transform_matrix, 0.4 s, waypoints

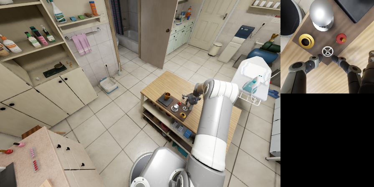R 707 120 87, 3 1 -100, 86 51 3, 25, tips 0 -25 176, 30 124 157, 0 23 178, -30 124 157. Base. Camera 0 202 942, 49 37 -78, 60 -80 0
matrix: -0.511 0.859 0.027 0.707 0.860 0.511 0.012 0.120 -0.003 0.029 -1.000 0.087; gripper: 0.025; thumb: 0.000 -0.025 0.176; index: 0.030 0.124 0.157; middle: 0.000 0.023 0.178; ring: -0.030 0.124 0.157
base: 0.000 0.000 0.000

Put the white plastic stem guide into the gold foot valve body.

matrix: -0.511 0.859 0.026 0.711 0.860 0.511 0.012 0.118 -0.003 0.029 -1.000 0.077; gripper: 0.027; thumb: 0.000 -0.026 0.176; index: 0.030 0.125 0.157; middle: 0.000 0.025 0.178; ring: -0.030 0.125 0.157
base: 0.000 0.000 0.001
